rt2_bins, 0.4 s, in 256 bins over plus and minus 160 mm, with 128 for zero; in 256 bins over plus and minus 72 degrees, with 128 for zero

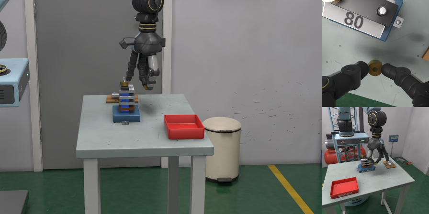R 580 148 110, 0 0 -100, -28 96 0, 19, tips 0 -22 175, 30 102 174, 0 19 177, -30 97 176. Camera 361 -1657 533, 14 95 -27, 99 -14 1

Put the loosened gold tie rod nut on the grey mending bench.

0 158 136 103 128 128 66 249 128 128 128 128 128 128 128 128 128 128 128 128
